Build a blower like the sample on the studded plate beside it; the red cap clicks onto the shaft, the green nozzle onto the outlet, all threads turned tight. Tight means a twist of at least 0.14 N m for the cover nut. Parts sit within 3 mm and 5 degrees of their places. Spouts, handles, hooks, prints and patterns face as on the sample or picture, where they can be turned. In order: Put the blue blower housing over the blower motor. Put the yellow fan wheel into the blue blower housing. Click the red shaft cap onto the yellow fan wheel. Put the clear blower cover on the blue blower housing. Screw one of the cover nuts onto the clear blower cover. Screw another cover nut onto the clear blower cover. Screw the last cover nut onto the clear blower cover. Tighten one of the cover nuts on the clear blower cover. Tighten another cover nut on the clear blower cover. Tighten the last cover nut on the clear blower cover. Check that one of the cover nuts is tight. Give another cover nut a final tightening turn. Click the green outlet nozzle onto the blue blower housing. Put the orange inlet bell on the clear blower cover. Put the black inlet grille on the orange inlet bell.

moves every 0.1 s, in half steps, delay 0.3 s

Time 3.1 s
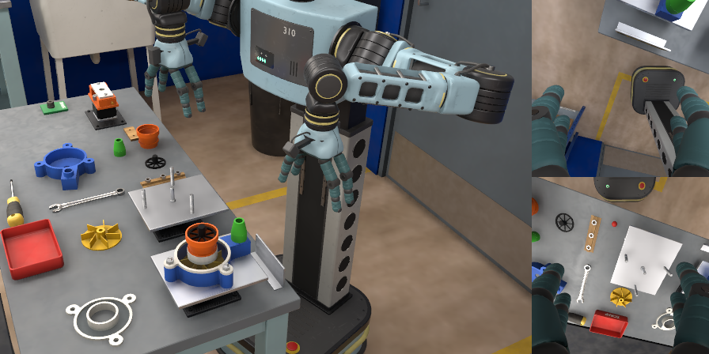C532 R456642546500600500573500432112t519434631i519566631m481566631r481434631e420597618 L530658491500600500426500568112t519566631i519434631m481434631r481566631e602615510

hold
hold
hold
hold
hold
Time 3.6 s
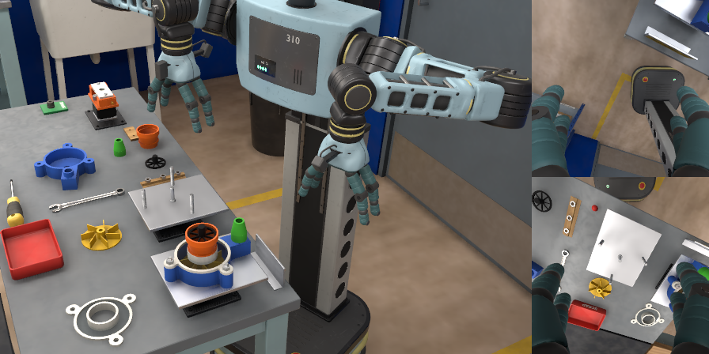C532 R460641533500600500578500438112t519434631i519566631m481566631r481434631e419597597 L537658484500600500422500562112t519566631i519434631m481434631r481566631e610615506

hold
hold
hold
R488502512500504500500
R475508518500508500500
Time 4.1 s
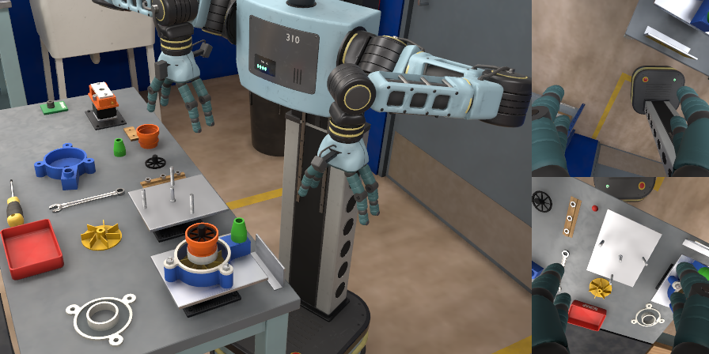C532 R460642533500600500578500437112t519434631i519566631m481566631r481434631e419597597 L537658483500600500422500562112t519566631i519434631m481434631r481566631e610615506

R454518528500516500500
R435524539500526500500
R413532554500542500500
R396538566500556500500e455526594
R382542573500570500500e461524605
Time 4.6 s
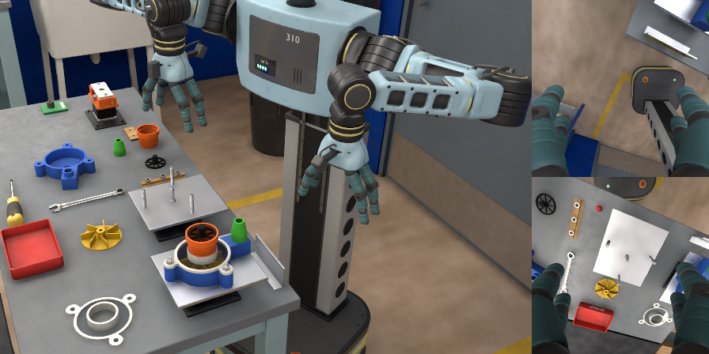C532 R455643536500600500574500433112t519434631i519566631m481566631r481434631e417598600 L537658484500600500422500562112t519566631i519434631m481434631r481566631e610615506

R375544576500580500500
R372546580501586502500
R372548580501588502500
R372548580501588502500
R371548578501586502500
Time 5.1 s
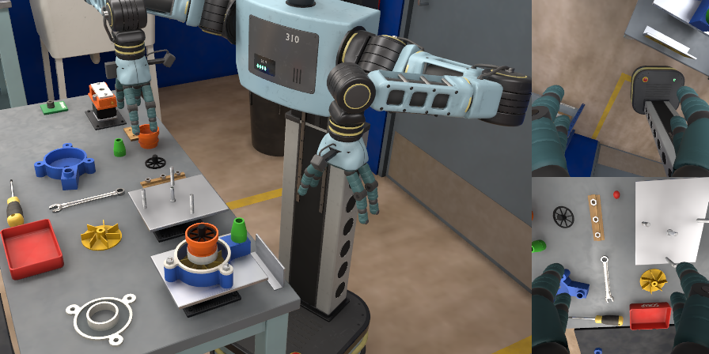C532 R432652550500600499536499407112t519434631i519566631m481566631r481434631e408604620 L537658484500600500422500562112t519566631i519434631m481434631r481566631e610615506

R371548578501578502500e503528578
R371550578501568502500e507526572
R375558576501550502500e509524562
R383570570501532502500
R407584557
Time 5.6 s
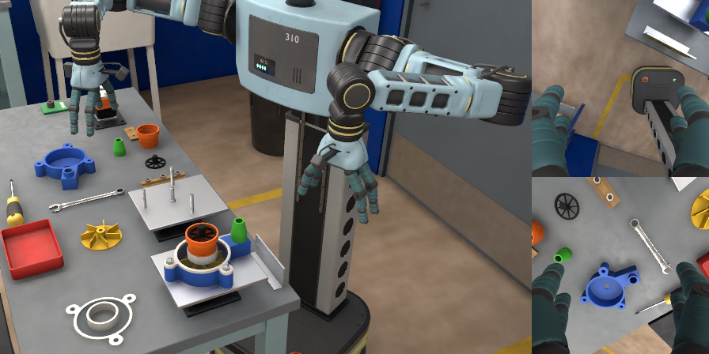C532 R404662566500600499476500403112t519434631i519566631m481566631r481434631e406612641 L537658484500600500422500562112t519566631i519434631m481434631r481566631e610615506

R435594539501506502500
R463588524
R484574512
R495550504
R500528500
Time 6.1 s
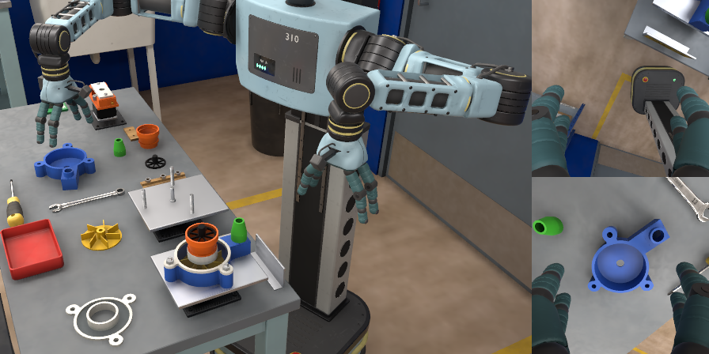C532 R384679578501600500458500409112t519434631i519566631m481566631r481434631e407617651 L537658484500600500422500562112t519566631i519434631m481434631r481566631e610615506

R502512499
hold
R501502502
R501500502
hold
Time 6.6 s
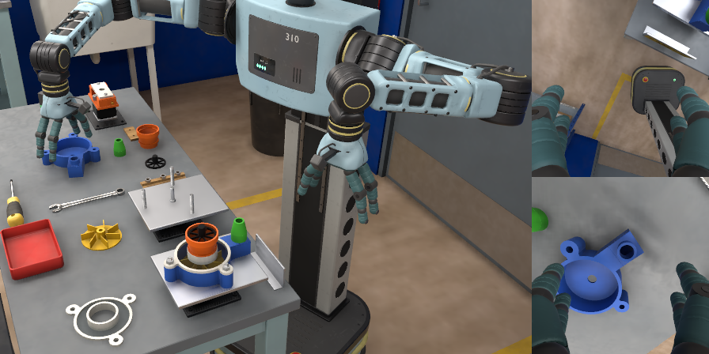C532 R382687579500600500458500409112t519434631i519566631m481566631r481434631e407620650 L537658484500600500422500562112t519566631i519434631m481434631r481566631e610615506

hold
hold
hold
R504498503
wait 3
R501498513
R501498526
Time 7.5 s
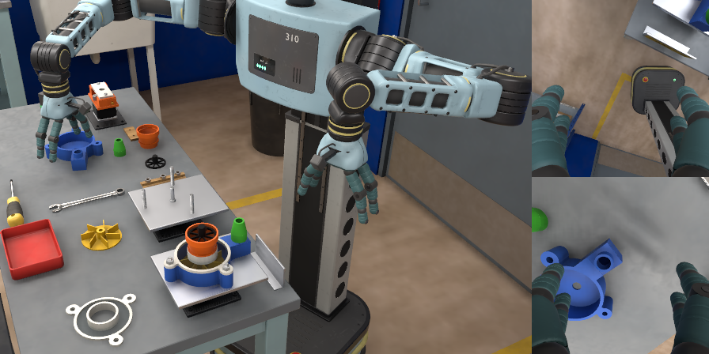C532 R383688579500600500458500409112t519434631i519566631m481566631r481434631e407620651 L537658484500600500422500562112t519566631i519434631m481434631r481566631e610615506

R500500547
R499500564
R499500578
R499500582
R499500573
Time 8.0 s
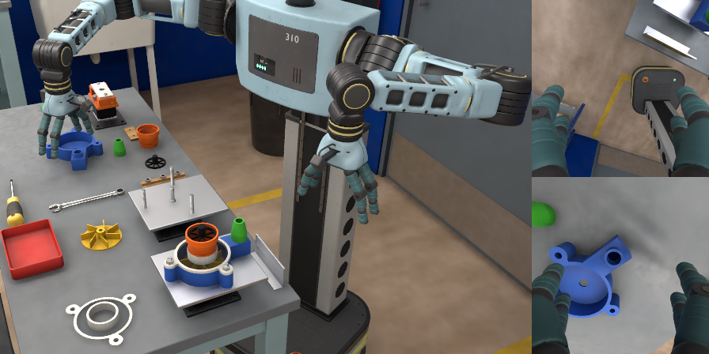C532 R382688584500600500458500409112t519434631i519566631m481566631r481434631e408620654 L537658484500600500422500562112t519566631i519434631m481434631r481566631e610615506

R499500560
R502500541
R501500526
hold
hold
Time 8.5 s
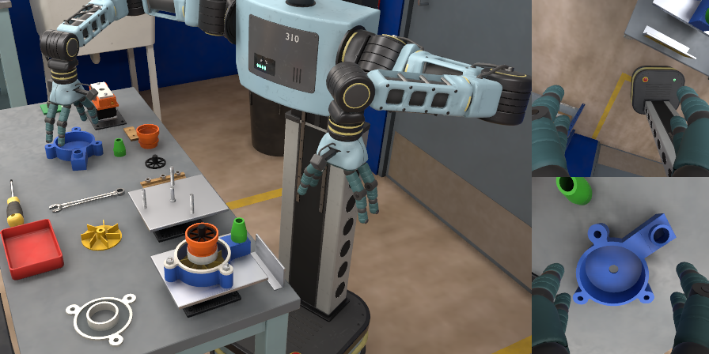C532 R382688599500600499458499409112t519434631i519566631m481566631r481434631e414622667 L537658484500600500422500562112t519566631i519434631m481434631r481566631e610615506

hold
hold
R501510502
R501522502500498500500
R503538501
R502550499
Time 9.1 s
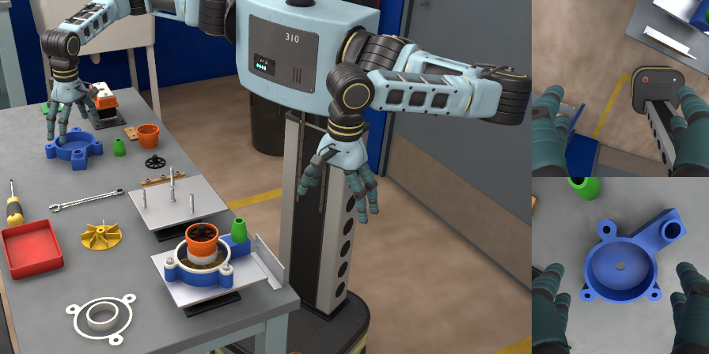C532 R382688601500600500458500409112t519434631i519566631m481566631r481434631e416622669 L537658484500600500422500562112t519566631i519434631m481434631r481566631e609615506

R503552501
R501546502
R501532502
R501518502
R503508501
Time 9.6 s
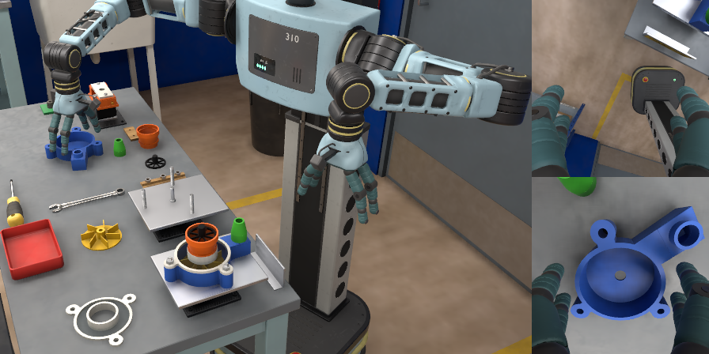C532 R382697601500600500459500409112t519434631i519566631m481566631r481434631e415623668 L537658484500600500422500562112t519566631i519434631m481434631r481566631e609615506

hold
hold
hold
Rt500505500i500495500m500495500r500505500
hold
Rt500505500
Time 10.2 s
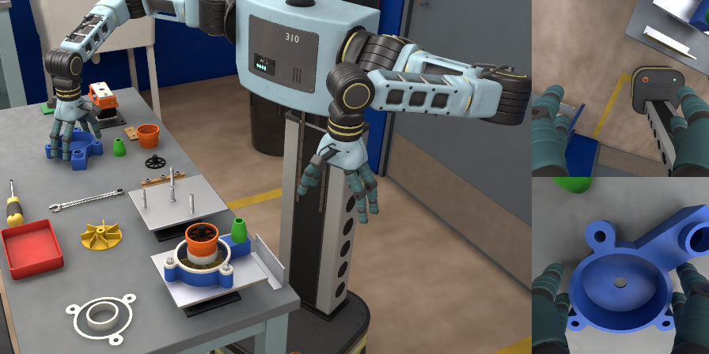C532 R382700601500600500459500409112t519434631i519566631m481566631r481434631e414623667 L537658484500600500422500562112t519566631i519434631m481434631r481566631e609615506

Rt500504500i500496500m500496500r500504500
Rt500504500i500496500m500496500r500504500
Rt500504500i500496500m500496500r500504500
Rt500504500i500496500m500501500r500499500
Rt500504500i500496500
Rt500504500i500496500
Rt500504500i500496500
Rt500504500i500496500
Rt500499500i500501500
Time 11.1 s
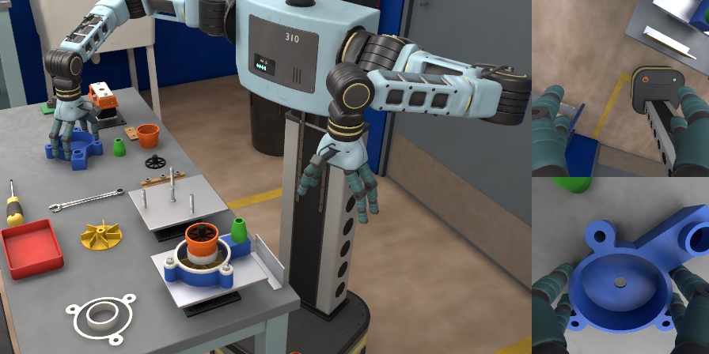C532 R382700601500600500459500409092t519446631i519554632m481560631r481440631e414623667 L537658484500600500422500562112t519566631i519434631m481434631r481566631e609615506

Rt500510501i500484501m500483503r500517503
Rt500522500i500466499m500464502r500535502
Rt500531498i500453494m500452498r500547498
Rt500530497i500455493
hold
Ri500455493
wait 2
R501486502
R501470502
R501446502500496500500
R503422501500490500500
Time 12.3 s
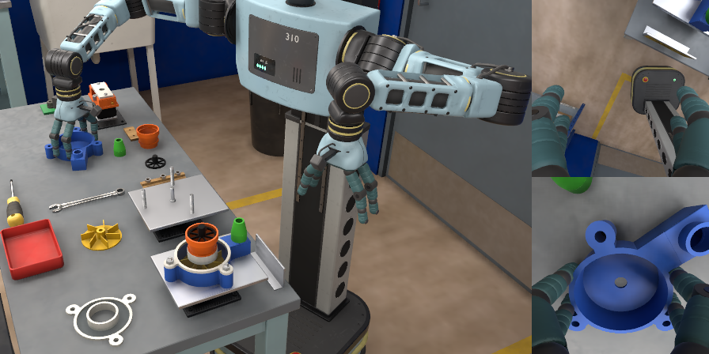C532 R382700601500600500459500409083t519451631i519550632m481557632r481444632e414623667 L537658484500600500422500562112t519566631i519434631m481434631r481566631e609615506

R504396498500476500500
R509378491500462500500
R532378470500446500500
R557392447502434499500
R583424422502424499500
